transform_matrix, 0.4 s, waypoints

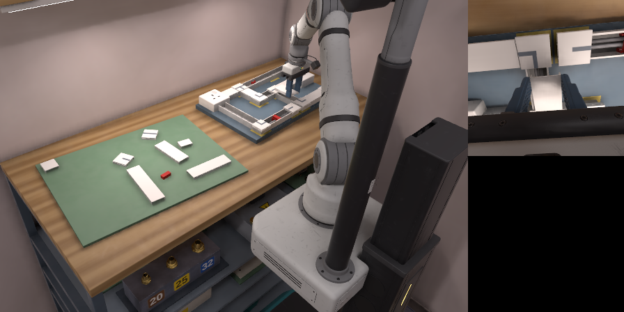R 535 -378 959, -1 1 -100, -6 100 1, 42. Base. Camera -367 762 1744, 58 -54 -61, -66 -75 4
matrix: -0.998 -0.060 -0.005 0.535 -0.060 0.998 0.007 -0.378 0.005 0.007 -1.000 0.959; gripper: 0.042
base: 0.000 0.000 0.000

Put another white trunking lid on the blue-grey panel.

matrix: -0.998 -0.059 -0.004 0.534 -0.059 0.998 0.002 -0.391 0.004 0.002 -1.000 0.955; gripper: 0.032
